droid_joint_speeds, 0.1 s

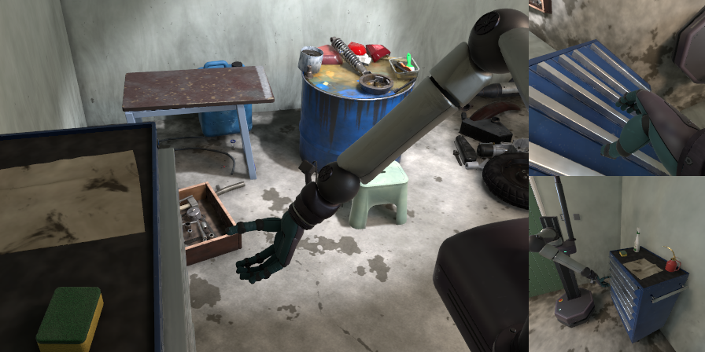R joints 4 86 43 94 -2 2 93, 441 399 845, 0 98 -17, 0 -17 -98, 80, tips 15 -1 124, 21 94 125, 4 94 125, -12 95 122, -28 96 107. Torso joints 807. Camera -349 480 1593, 80 -13 -59, -17 -99 0

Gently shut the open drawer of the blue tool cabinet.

done
